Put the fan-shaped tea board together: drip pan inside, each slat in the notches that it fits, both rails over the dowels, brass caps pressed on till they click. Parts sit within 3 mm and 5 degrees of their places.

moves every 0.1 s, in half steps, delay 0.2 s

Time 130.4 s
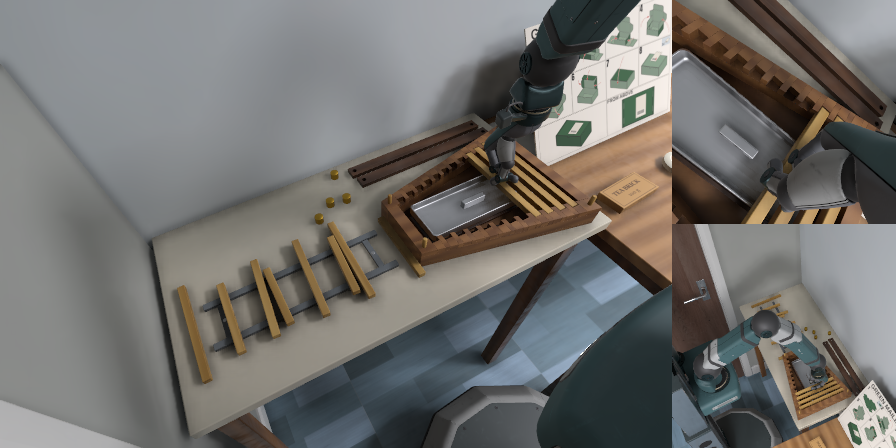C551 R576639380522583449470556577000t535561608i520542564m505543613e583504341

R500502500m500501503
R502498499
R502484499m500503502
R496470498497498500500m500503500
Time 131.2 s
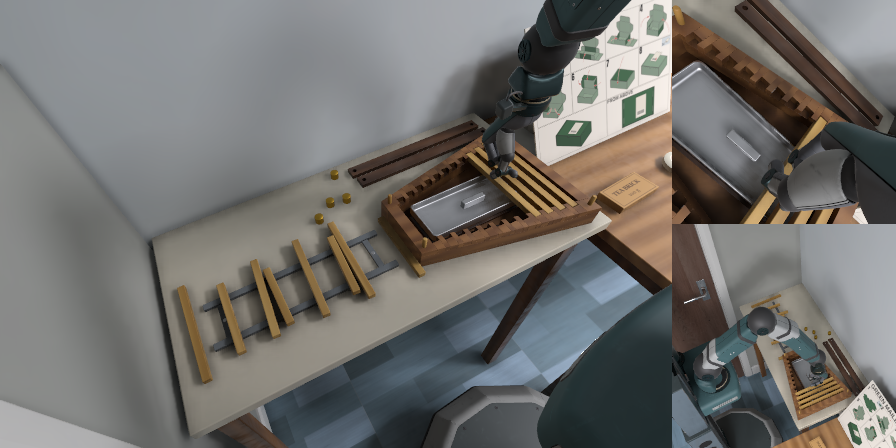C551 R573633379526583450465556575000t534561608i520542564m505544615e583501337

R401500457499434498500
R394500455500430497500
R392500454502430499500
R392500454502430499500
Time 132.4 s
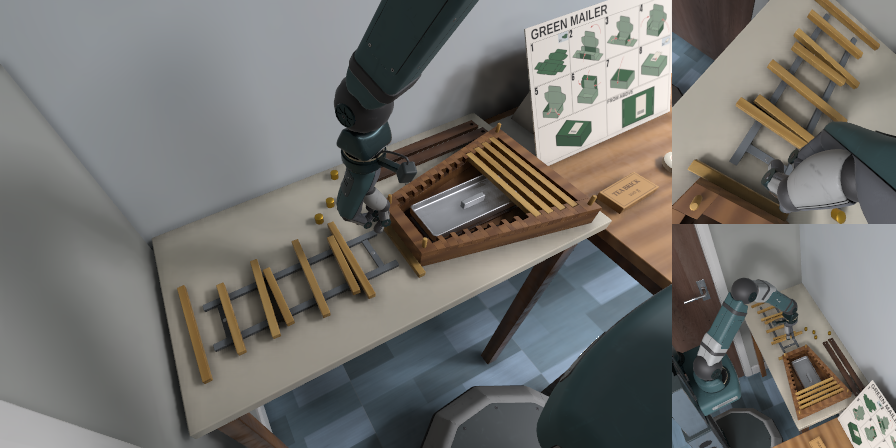C551 R511631355554581521422558477000t534561608i520542564m505543614e547501319

R403510456502438499500
R401510457502438499500
R400510456502438499500
R402510455502438499500
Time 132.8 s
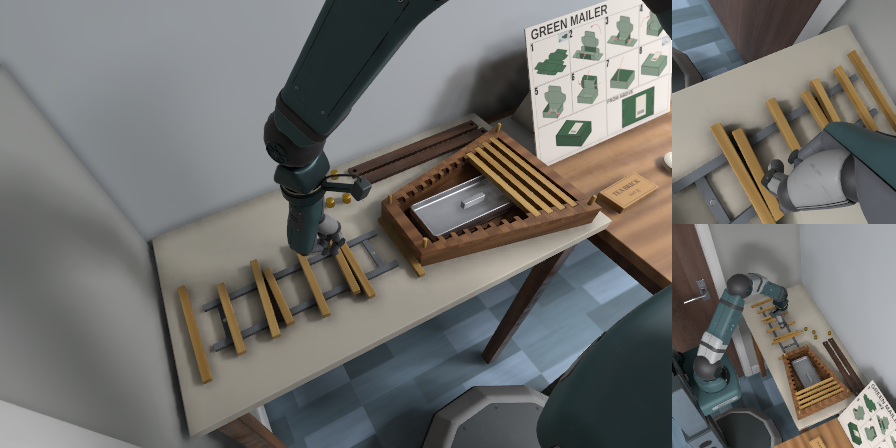C551 R487633345537580547445559442000t534561608i520542564m505543614e533509311

R404510455503438500500
R406510457503438500500
R407510456503440500500
R406510454503440500500
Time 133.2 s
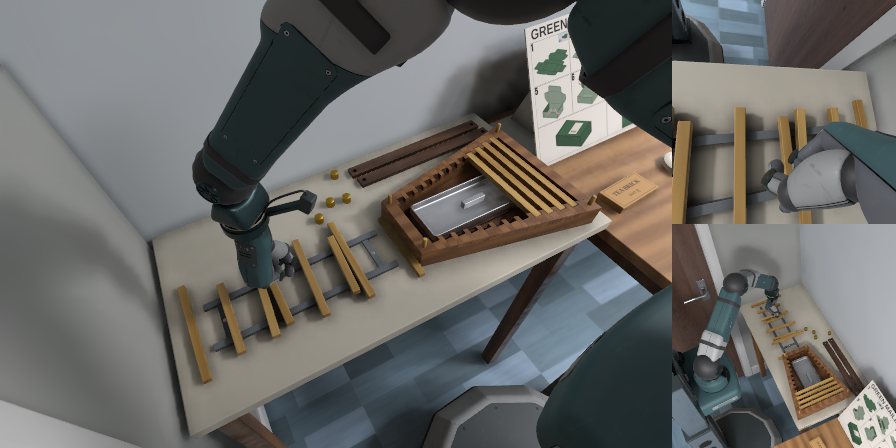C551 R468635337516580558472560425000t534561608i520542564m505543614e526515305

R407510456503442500500
R413510456503444500500
R423508461503450500500
R435508467500458500500
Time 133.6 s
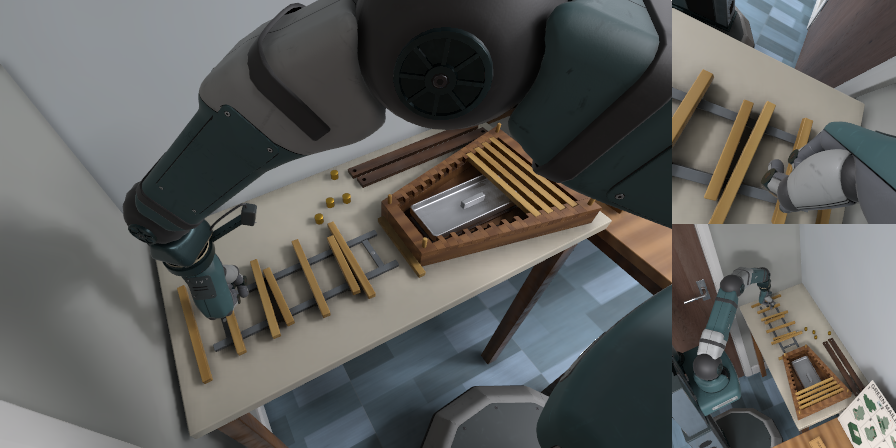C551 R447637328491579561506561421000t534561608i520542564m505543614e517526299

R444508473500470500500
R449510477501480502500
R460508482501490502500
R474506487
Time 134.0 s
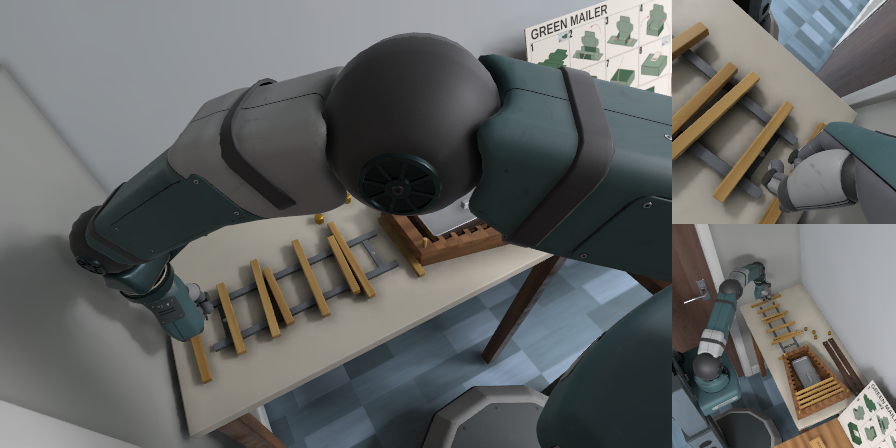C551 R433639321475579556528562426000t534561608i520542564m505543614e512538295

R488504494
hold
R500498500
hold
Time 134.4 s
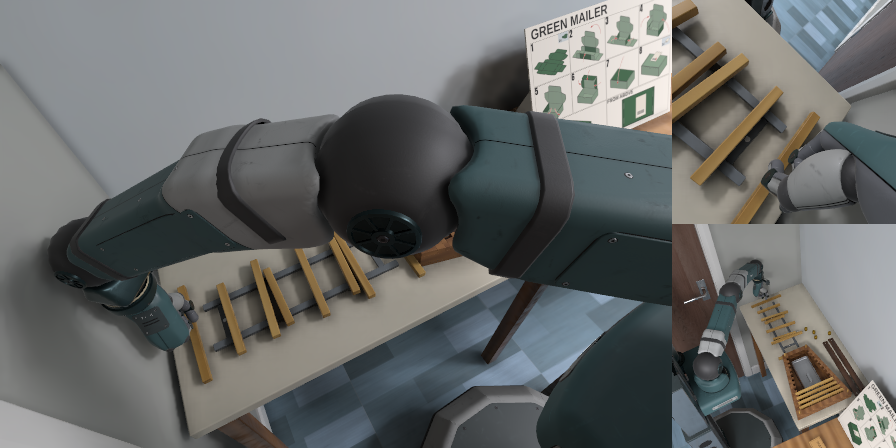C551 R428641318473578556530562427000t534561608i520542564m505543614e510545293

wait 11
Rm500502502
hold
hold
hold
hold
hold
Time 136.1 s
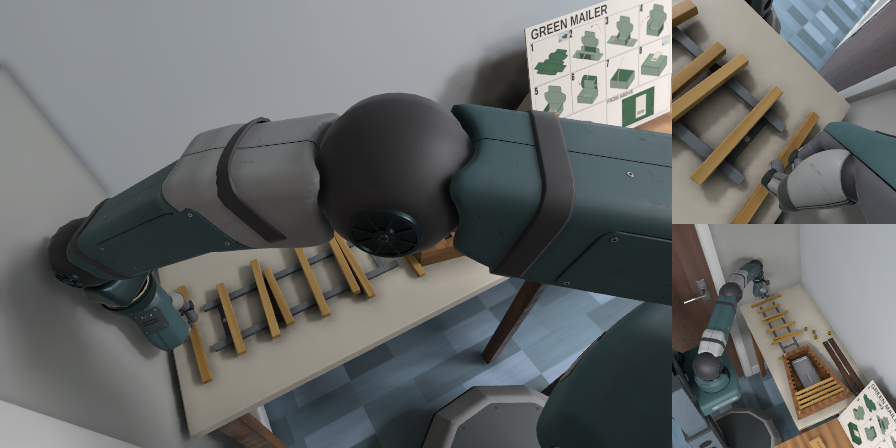C551 R428640318473578556529562427000t534561608i520542564m505544616e510545293

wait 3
R500512500
R500524500500498500500
R500526500
R500522500
R500520500
R500520500
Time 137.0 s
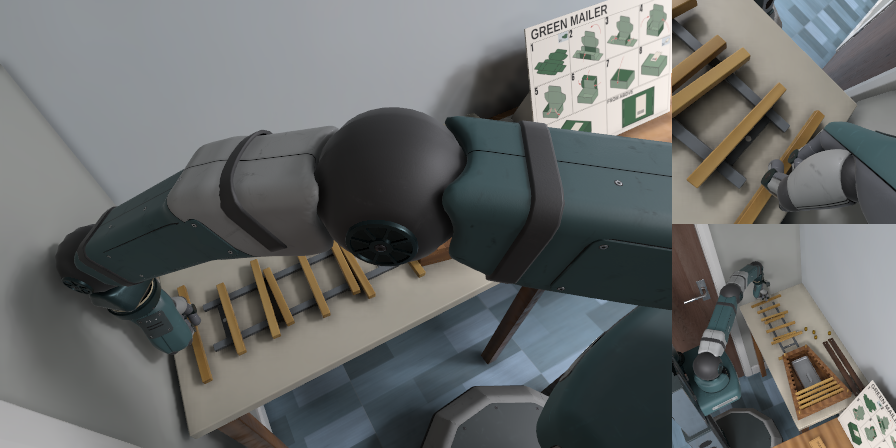C551 R428645318472578556530562428000t534561608i520542564m505544616e509549293

R500518500
R500514500
R500508500
R500504500t501500500
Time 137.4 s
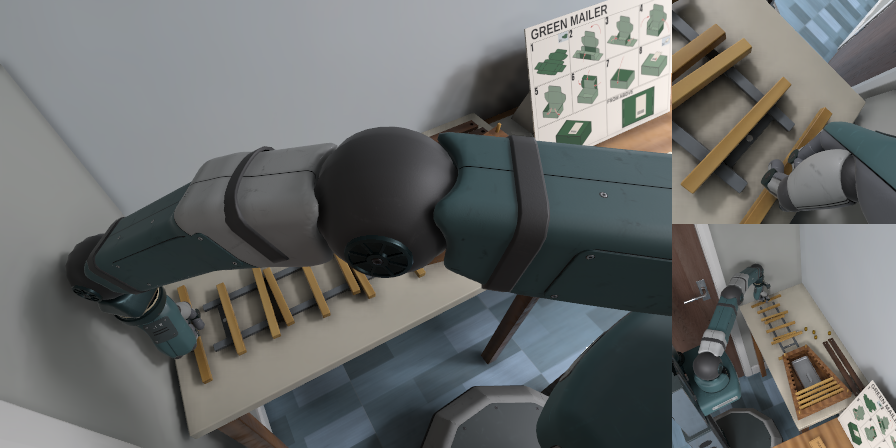C551 R428648318472578556530562428000t534561608i520542564m505544616e509551293

Rt503500500
hold
Rt500501500
Rt499500500m500501501
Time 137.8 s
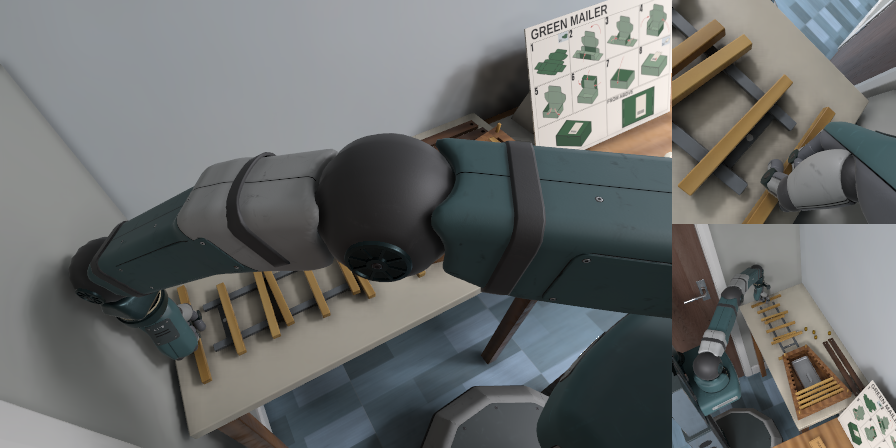C551 R428649318472578556530562428000t536561608i520542564m505544616e509552293

Rm500502501
R500500500t501500500
Rt501500500
Rt499500500m499503501
Rt498500500m499502502
Rt492501501m499502502
R501500502t492501501
Rt493501500m500501501
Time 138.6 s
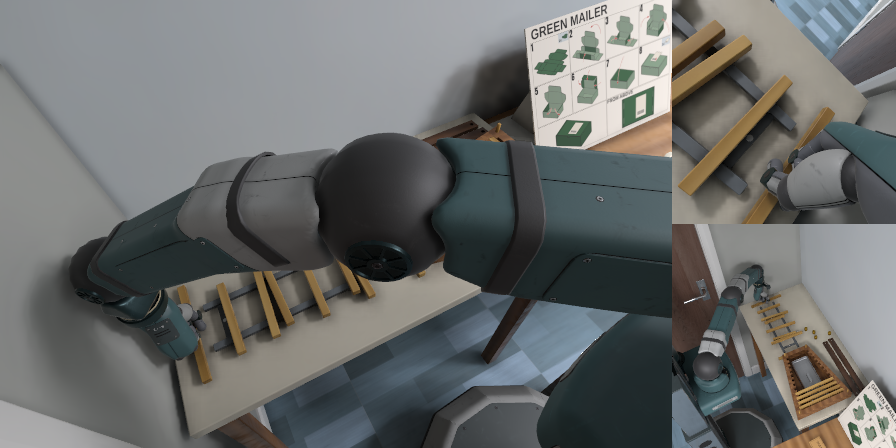C551 R428649318472578556530562428000t535561608i520542564m504545616e509552293

Rt494501500
Rt494501499m501499499
Rm501498498
Rt494501499m500497497
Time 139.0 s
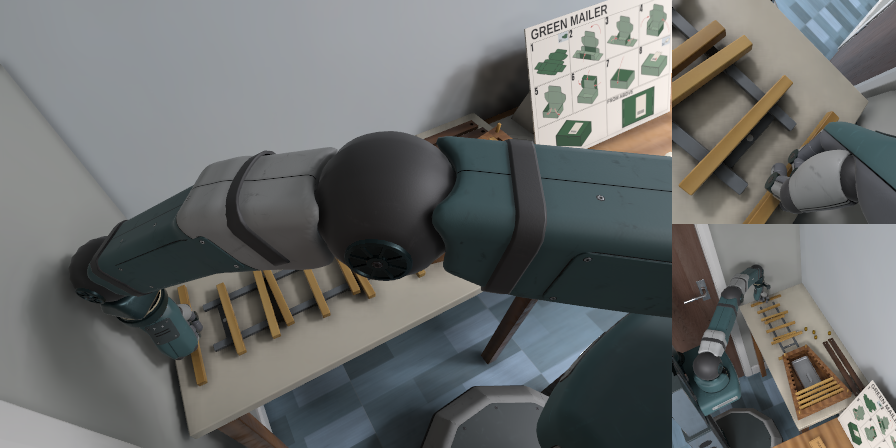C551 R428649318472578556530562428000t529561609i520542564m504545617e509552293

Rm500497497
Rm500497497
hold
Rt497501499m500501502
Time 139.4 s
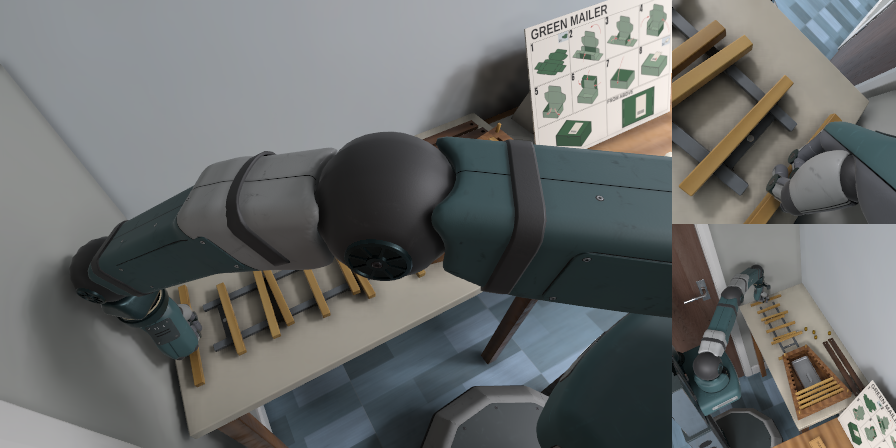C551 R428649318472578556530562428000t528561609i520542564m504544615e509552293

Rt495502499m500501503
Rt493502499m500501503
R500498500t492502499m500501502
R500490500
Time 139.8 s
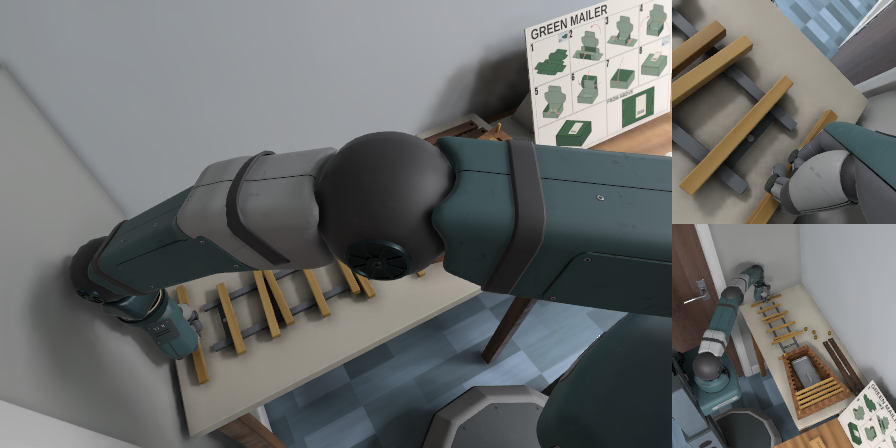C551 R428649318472578556530562428000t529561609i520542564m505545617e509552293

R500480500m500500499
R500470500
R501462502
R508454504500506500500
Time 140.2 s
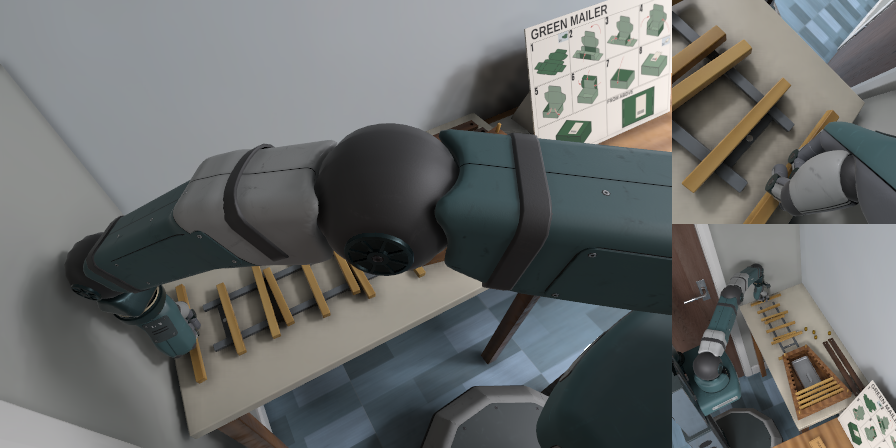C551 R428646318472578556530562428000t528561609i520542564m505546618e509550293

R517452507500512500500
R535464515500522500500
R552480522499532498500
R571488531499544498500
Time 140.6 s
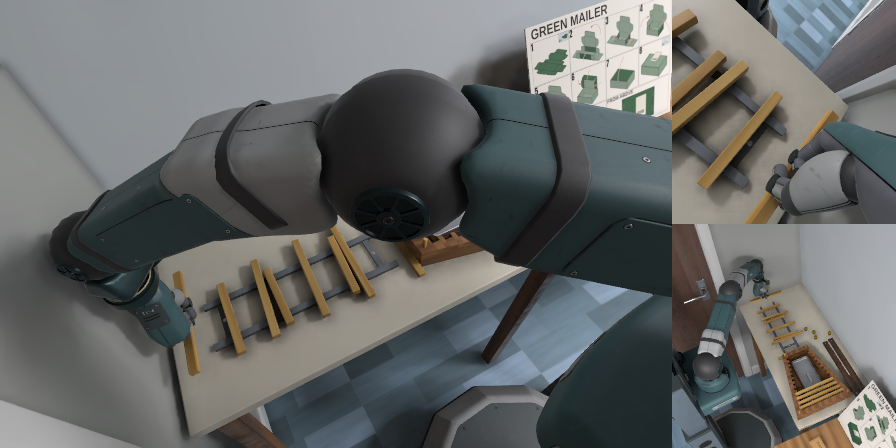C551 R430637320475578557526562426000t528561609i520542564m504546617e511542293

R585488537499552498500
R593488542499558498500
R596488542499560498500
R595490541499560498500
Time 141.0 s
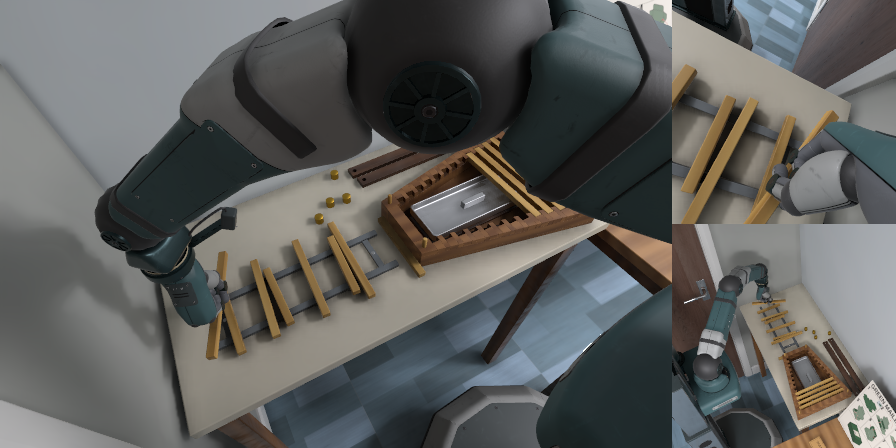C551 R447635327495579561500561421000t528561609i520542564m504546617e516528297

R595488541498560497500
R598488541498560497500
R598488541499562498500
R598488541499562498500
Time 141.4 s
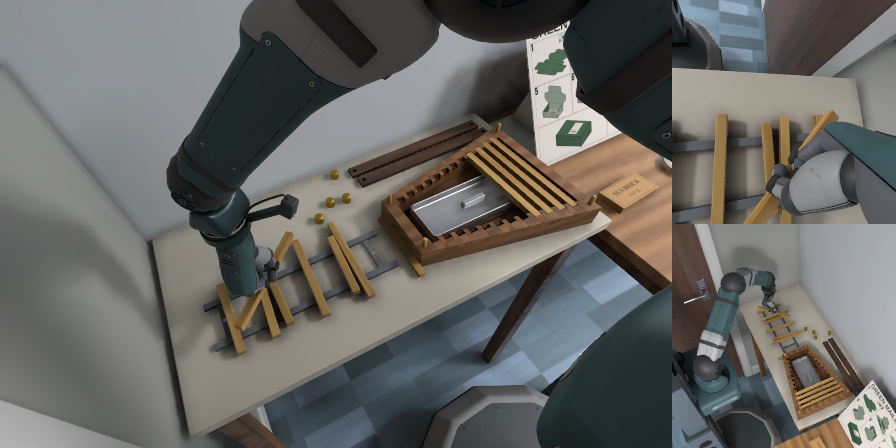C551 R468632335523580556466560427000t528561609i520542564m504546617e524516303

R595488541499562498500
R589490540499558498500
R584490536499554498500
R581492535499552498500
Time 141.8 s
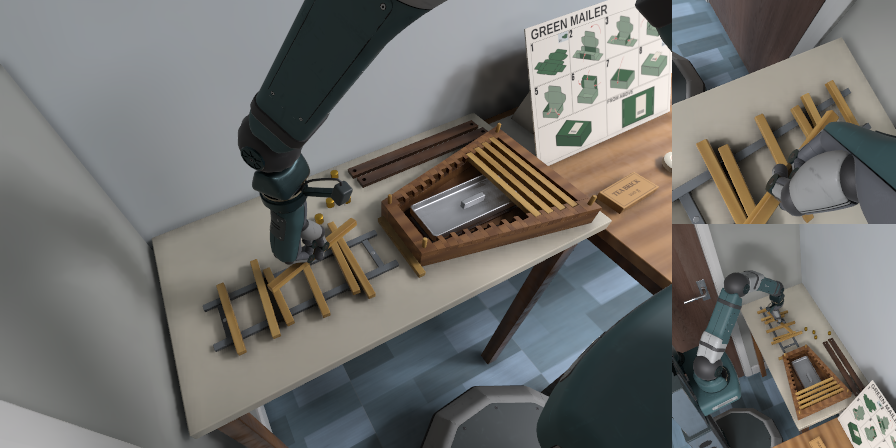C551 R490630343545580539438560449000t528561609i520542564m504546617e533508309

R583496537499554498500
R589498540499558498500
R596498542499562498500
R600500544499566498500
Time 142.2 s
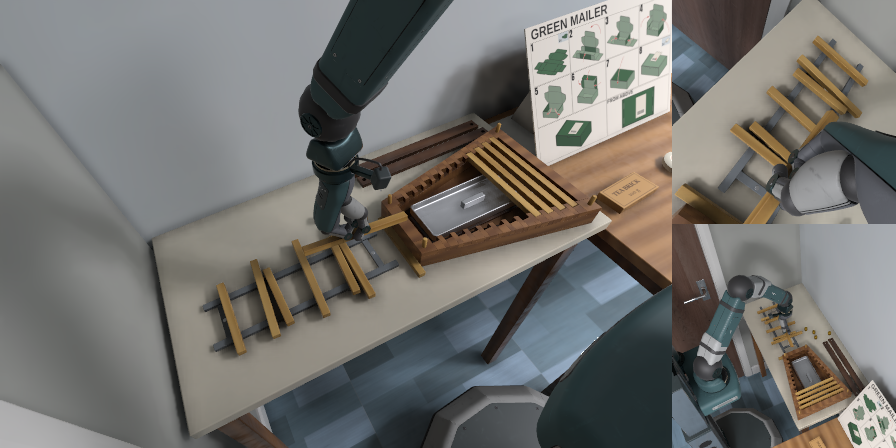C551 R508629350557580518424560476000t528561609i520542564m504546617e542502315

R601500546499568498500
R602500548499568498500
R604500549499568498500
R604498549499568498500
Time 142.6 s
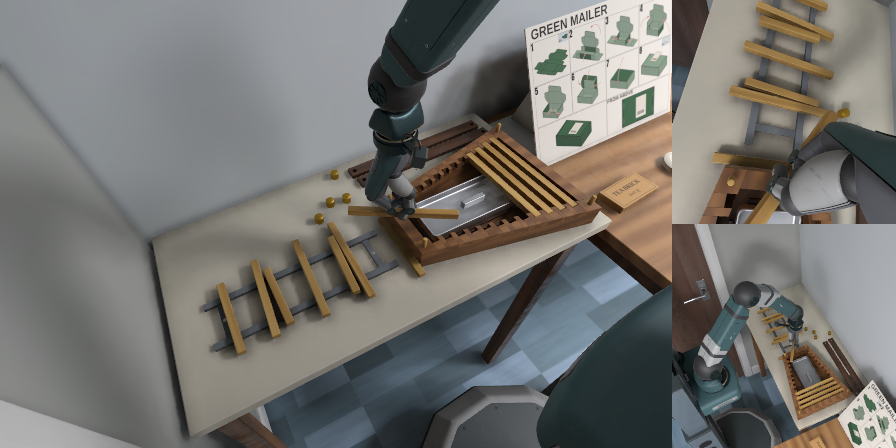C551 R529629358560579488422561514000t528561609i520542564m504546617e553499322

R604498549499568498500
R601500549500568500500
R595500548500564500500
R584500543499556498500
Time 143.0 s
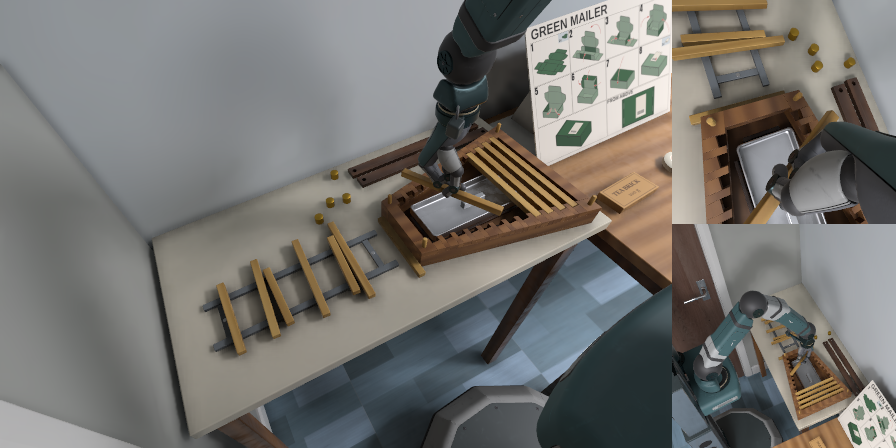C551 R553629369544579457443562554000t528561609i520542564m504546617e570498331

R570502536499548498500
R551512527500536500500
R536524519500524500500
R518528512
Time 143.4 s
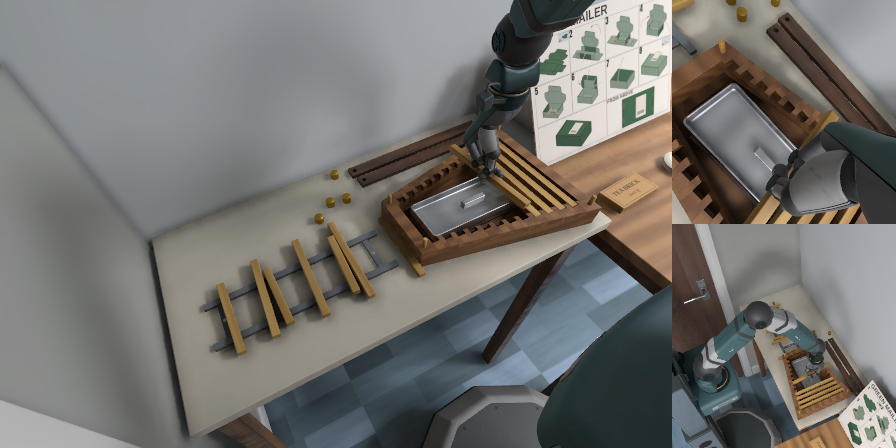C551 R567629376528578444464562569000t528561609i520542564m504546617e578499335

R505524504
R499514498500500500500
hold
hold
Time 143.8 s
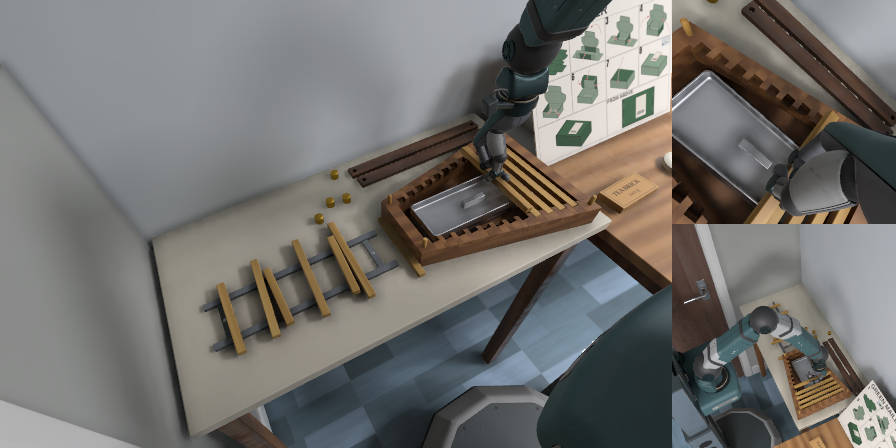C551 R570634377524578442469563572000t528561609i520542564m504546617e580503339

R498504501503498500500
R497508500503496500500
R499510498503496500500
R499512498
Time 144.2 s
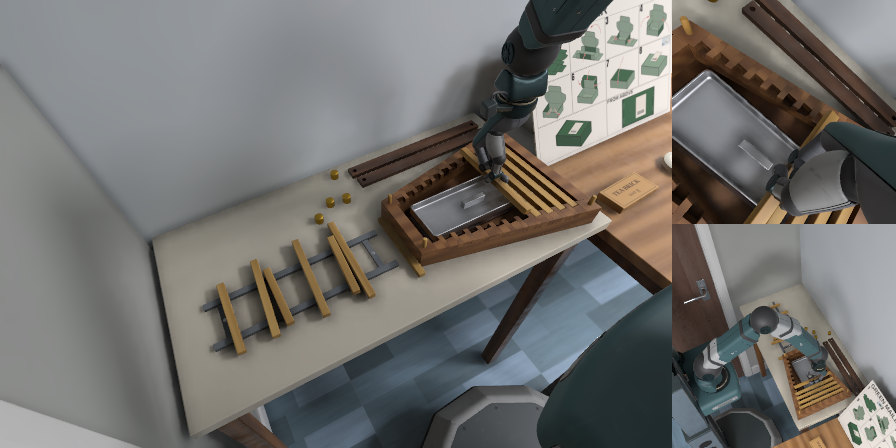C551 R570635377524579443469562572000t528561609i520542564m504546617e580503339

hold
hold
hold
hold
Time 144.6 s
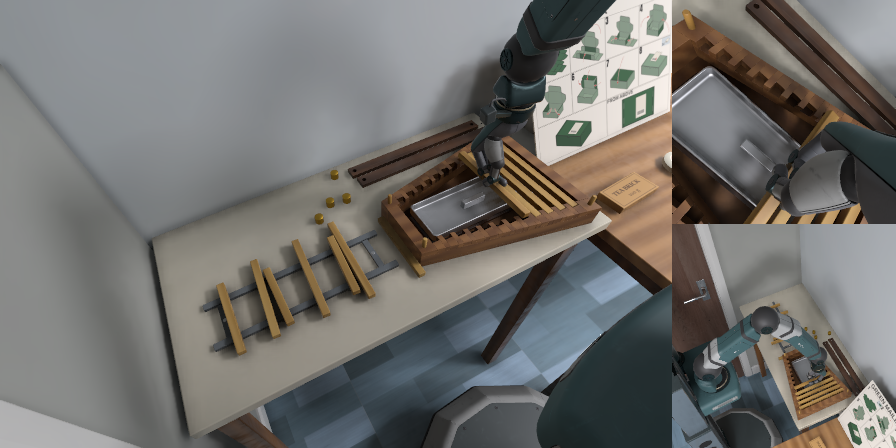C551 R570637377525579444468561572000t528561609i520542564m504546617e579504340

R501502502
R501506502
R502506499
R502504496
hold
R500502500497500500500
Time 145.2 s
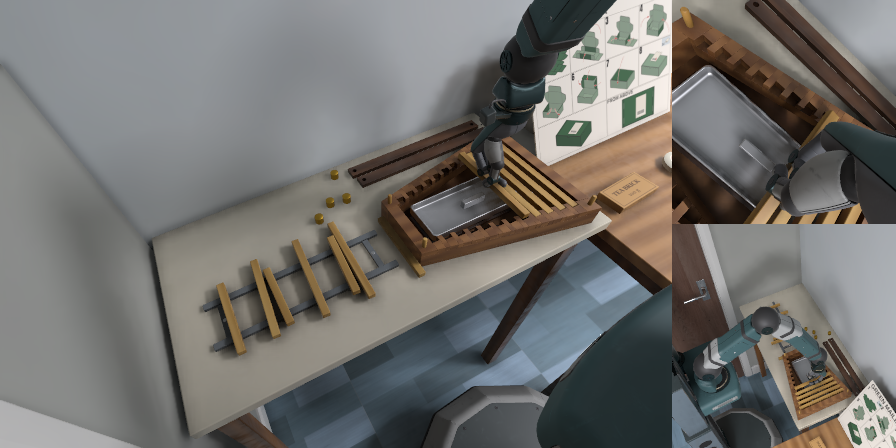C551 R570638377525579444468561572000t528561609i520542564m504546617e580505340

R501502502
R501502502497500500500
hold
hold
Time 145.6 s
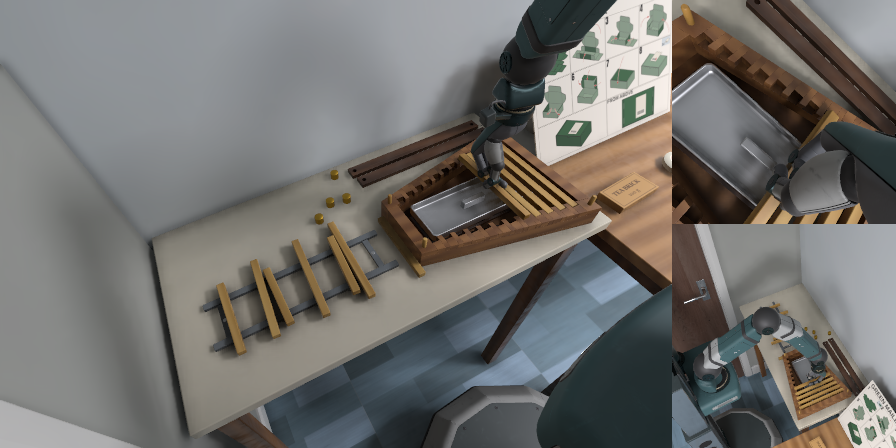C551 R570638377525578443468562571000t528561609i520542564m505546617e579505341

Rt501501500
Rt503500499
hold
Rt502501499
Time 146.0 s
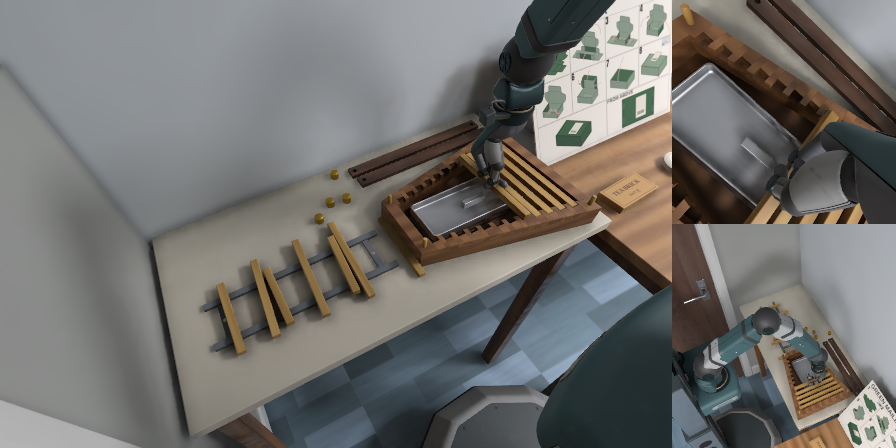C551 R570638377525578443468563571000t529561609i520542564m505546617e579505341

Rt502501500m500499499
hold
Rt502500500
Rt502500499
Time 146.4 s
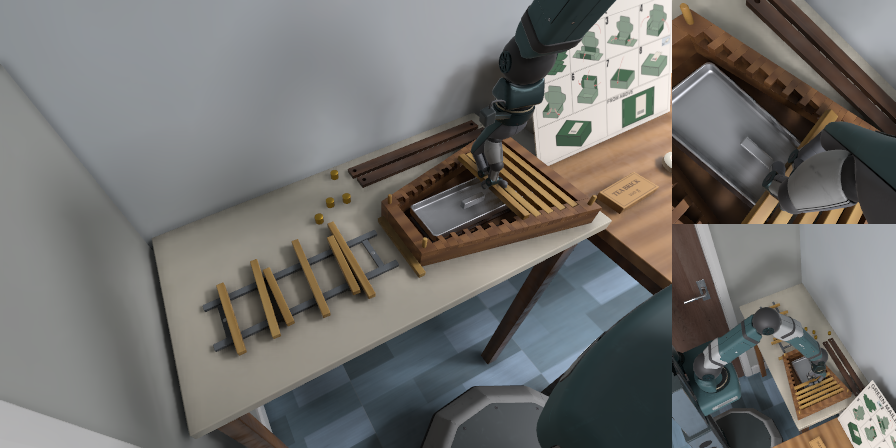C551 R570638377525578442468563571000t533561608i520542564m505545616e579505341

Rt500500499
Rt499500500m500499499
hold
hold
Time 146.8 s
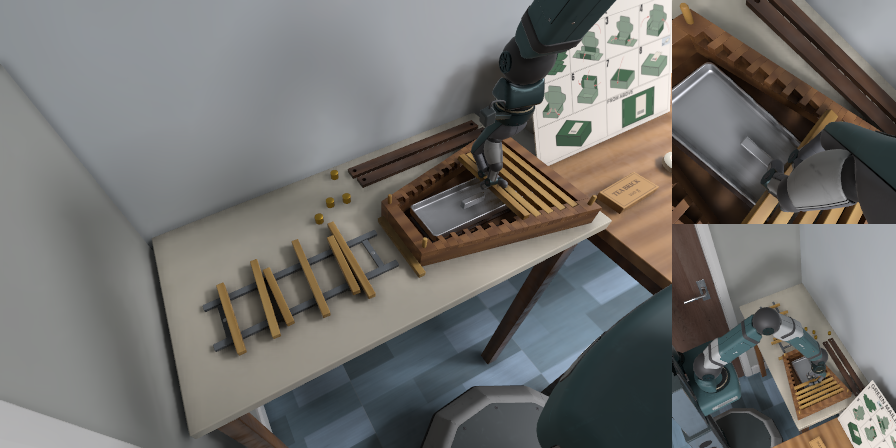C551 R570638377525578442468563571000t535561608i520542564m505544616e579505341

hold
hold
R501496502
R504492502
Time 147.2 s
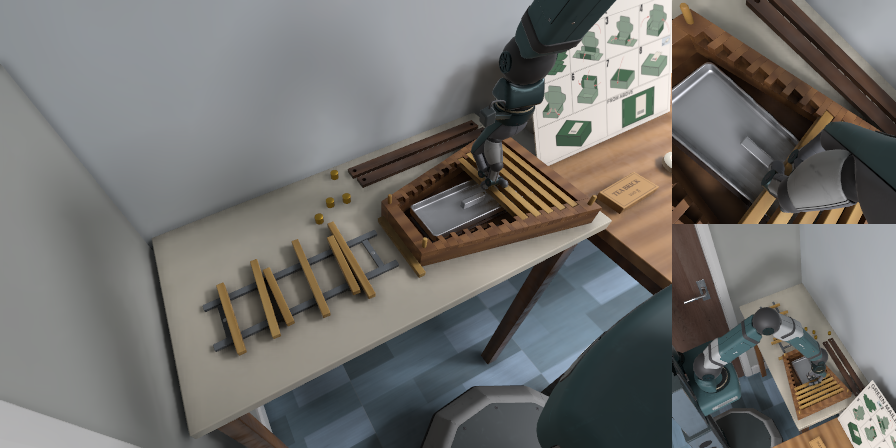C551 R570638377525578442468563571000t534561608i520542564m505543615e579505341

R503488500
R500484500
R498484501
R500486500
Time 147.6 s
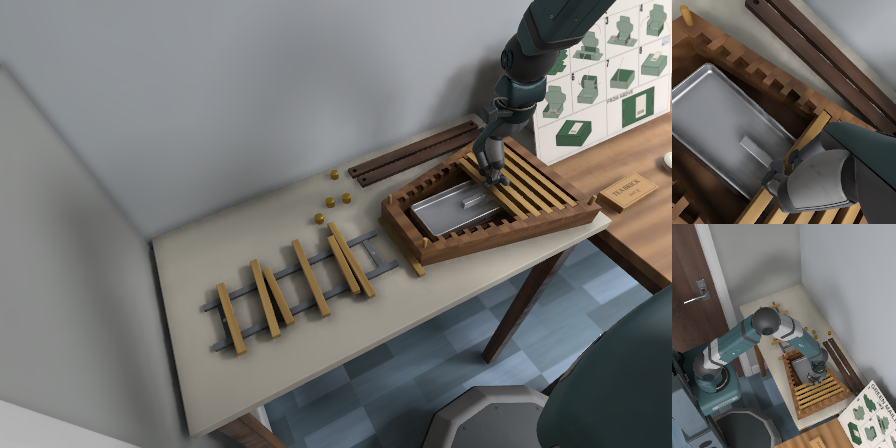C551 R571637377525578442468563571000t534561608i520542564m505543615e580504340

hold
hold
hold
R492490496
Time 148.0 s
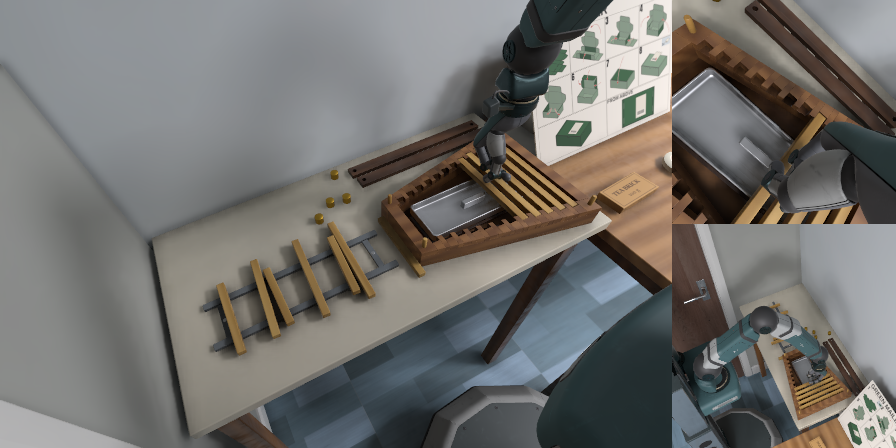C551 R571634377525578443468563571000t534561608i520542564m505543615e580503339

R481480491
R460482482503500500500
R442492473503502500500
R426498464503502500500
